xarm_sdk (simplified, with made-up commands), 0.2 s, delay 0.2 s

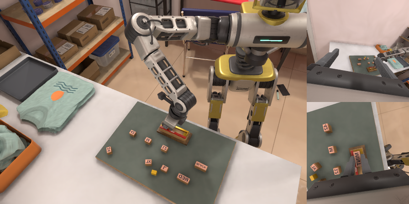R 336 -362 82, -13 -33 -94, -93 37 0, 19. L 373 109 440, 66 -71 -24, -71 -70 13, 110. Base. Camera 801 -290 831, -60 -16 -78, -15 99 -8
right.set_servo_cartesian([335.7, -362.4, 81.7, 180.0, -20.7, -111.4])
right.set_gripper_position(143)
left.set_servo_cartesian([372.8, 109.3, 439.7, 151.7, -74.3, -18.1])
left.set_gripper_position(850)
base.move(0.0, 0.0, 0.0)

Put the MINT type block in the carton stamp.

right.set_servo_cartesian([335.6, -362.7, 80.7, 179.9, -20.7, -111.4])
right.set_gripper_position(236)
left.set_servo_cartesian([372.8, 109.3, 439.8, 151.7, -74.3, -18.1])
base.move(-0.1, 0.0, 0.0)
